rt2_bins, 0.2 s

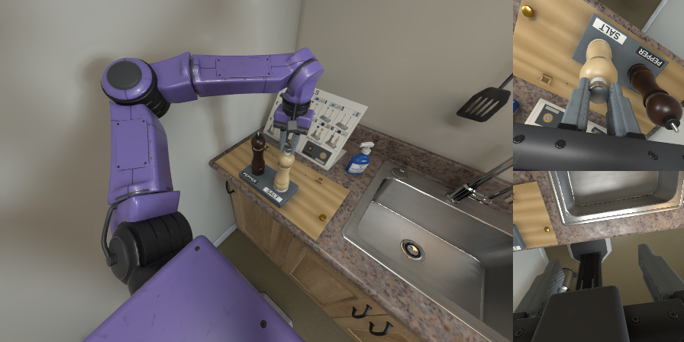R 552 -199 487, 0 0 -100, 0 -100 0, 94. L 480 244 254, 0 0 -100, -30 95 0, 24. Base. Head 41 49. Camera 109 51 603, 50 43 -75, 66 -75 0

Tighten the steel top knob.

0 128 128 128 128 128 128 0 128 128 128 128 128 128 150 128 128 128 128 128
